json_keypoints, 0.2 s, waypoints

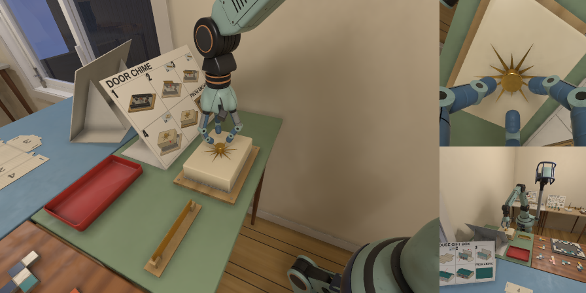R 451 -9 918, -1 1 -100, 95 31 0, 41, tips 0 -29 147, 24 14 147, -25 14 146. Base. Camera 133 328 1255, 53 -56 -63, -74 -68 -2
{"arm": {"points": [452.2, -9.8, 1038.0, 422.4, -18.2, 918.1, 480.3, 0.9, 917.9], "thumb": [0.0, -28.8, 146.9], "index": [24.4, 14.1, 146.7], "middle": [-24.7, 14.2, 146.4]}, "base": [0.0, 0.0, 0.000]}

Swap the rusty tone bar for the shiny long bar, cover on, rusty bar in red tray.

{"arm": {"points": [449.1, -10.4, 1017.0, 419.5, -18.9, 897.1, 477.2, 0.8, 896.9], "thumb": [0.0, -28.6, 146.7], "index": [24.7, 15.0, 146.4], "middle": [-25.6, 14.0, 146.4]}, "base": [-0.3, -0.1, 0.000]}
